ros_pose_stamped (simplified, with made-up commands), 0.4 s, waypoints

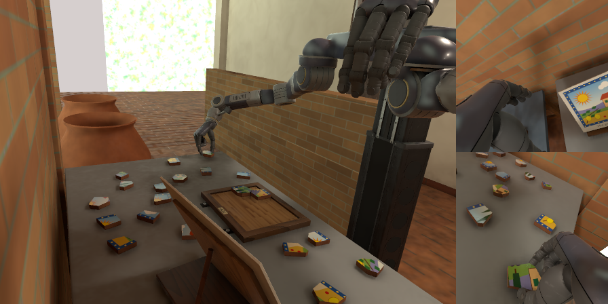R 374 -537 30, -9 30 -95, 95 31 0, 23, tips 15 19 124, 15 71 126, 6 43 69, -10 40 61, -21 39 55. L 402 409 443, 0 0 -100, -87 -50 0, 96, tips 15 12 123, 21 -106 124, 4 -106 125, -13 -107 122, -28 -104 102. Base. Camera 696 745 475, -30 -90 -32, -95 30 6
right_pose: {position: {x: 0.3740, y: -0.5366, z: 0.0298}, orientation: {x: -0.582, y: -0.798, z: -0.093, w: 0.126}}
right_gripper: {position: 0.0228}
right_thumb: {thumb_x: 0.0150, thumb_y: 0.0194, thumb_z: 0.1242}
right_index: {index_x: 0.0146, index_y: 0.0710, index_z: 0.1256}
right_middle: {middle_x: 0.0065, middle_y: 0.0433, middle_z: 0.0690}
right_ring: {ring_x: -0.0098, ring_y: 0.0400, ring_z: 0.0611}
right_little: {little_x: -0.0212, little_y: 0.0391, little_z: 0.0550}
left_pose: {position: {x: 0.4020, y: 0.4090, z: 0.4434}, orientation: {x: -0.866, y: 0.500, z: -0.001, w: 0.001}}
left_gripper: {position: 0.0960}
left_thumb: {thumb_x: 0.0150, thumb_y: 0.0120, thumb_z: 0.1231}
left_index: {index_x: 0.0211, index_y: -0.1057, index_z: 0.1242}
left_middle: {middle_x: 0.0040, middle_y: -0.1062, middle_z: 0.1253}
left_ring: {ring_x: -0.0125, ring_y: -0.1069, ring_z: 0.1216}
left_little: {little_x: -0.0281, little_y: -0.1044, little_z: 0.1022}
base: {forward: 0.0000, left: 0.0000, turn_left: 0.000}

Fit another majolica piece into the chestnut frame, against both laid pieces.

right_pose: {position: {x: 0.3678, y: -0.4434, z: 0.0612}, orientation: {x: -0.367, y: -0.917, z: -0.059, w: 0.145}}
right_gripper: {position: 0.0076}
right_thumb: {thumb_x: 0.0162, thumb_y: 0.0294, thumb_z: 0.1227}
right_index: {index_x: 0.0166, index_y: 0.0612, index_z: 0.1234}
right_middle: {middle_x: 0.0065, middle_y: 0.0434, middle_z: 0.0642}
right_ring: {ring_x: -0.0098, ring_y: 0.0410, ring_z: 0.0575}
right_little: {little_x: -0.0211, little_y: 0.0402, little_z: 0.0524}
left_pose: {position: {x: 0.4017, y: 0.4092, z: 0.4434}, orientation: {x: -0.866, y: 0.500, z: -0.002, w: 0.000}}
base: {forward: -0.0001, left: -0.0002, turn_left: 0.000}
